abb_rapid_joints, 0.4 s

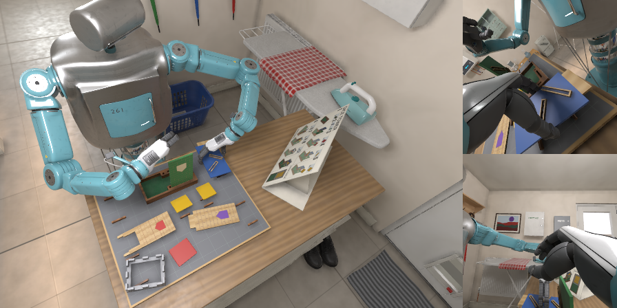R joints 53 11 -35 90 120 -71 -22, 391 63 1114, -64 64 -43, 26 70 67, 24, tips 15 27 124, 21 67 125, 5 66 125. L joints 70 67 -70 108 114 -65 -64, 411 237 930, 1 -7 -100, 7 100 -7, 88, tips 15 3 124, 21 -99 125, 4 -100 125. Torso joints 294. Base. Camera 954 -114 1814, -47 39 -79, 51 85 12
T_ROB_R: MoveAbsJ [53.0,11.3,-35.4,90.3,119.8,-70.6,-21.6], vmax, fine, tool0;
T_ROB_R: g_MoveTo 24.1;
T_ROB_R: Set_thumb [15.2,27.2,124.3];
T_ROB_R: Set_index [21.2,66.8,125.2];
T_ROB_R: Set_middle [4.6,66.0,125.4];
T_ROB_L: MoveAbsJ [69.5,67.2,-69.5,108.2,113.7,-65.3,-63.8], vmax, fine, tool0;
T_ROB_L: g_MoveTo 87.8;
T_ROB_L: Set_thumb [14.8,3.4,124.3];
T_ROB_L: Set_index [21.3,-99.0,125.1];
T_ROB_L: Set_middle [4.1,-99.7,125.1];
Set_torso [294.2];
Set_base [0.0,0.0,0.0];

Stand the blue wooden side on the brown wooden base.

T_ROB_R: Set_thumb [15.1,27.1,124.3];
T_ROB_L: MoveAbsJ [65.3,70.4,-65.4,112.8,126.6,-67.0,-78.1], vmax, fine, tool0;
T_ROB_L: g_MoveTo 73.1;
T_ROB_L: Set_thumb [15.0,-6.5,125.4];
T_ROB_L: Set_index [21.1,-92.3,126.3];
T_ROB_L: Set_middle [4.1,-96.3,125.3];
Set_base [0.0,-0.2,0.0];
